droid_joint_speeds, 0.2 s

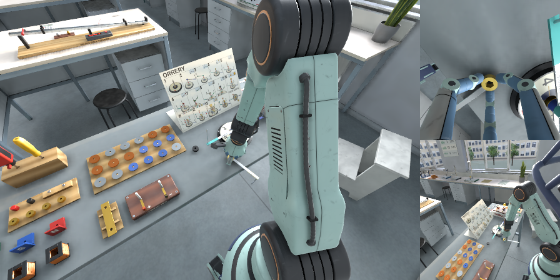R joints 25 27 131 35 11 -4, 353 -155 868, 15 0 -99, 57 -81 9, 27, tips 0 -22 147, 18 10 148, -19 11 147. Torso joints 295. Base. Camera 34 169 1541, 52 -35 -78, -55 -84 0

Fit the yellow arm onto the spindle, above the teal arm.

[0.00, 0.00, 0.00, 0.01, 0.00, -0.01, 0.93, 0.000, 0.038, -0.025, -0.057, -0.035, -0.037, 0.056, -0.034, -0.032, 0.000, 0.000, 0.000, 0.00]
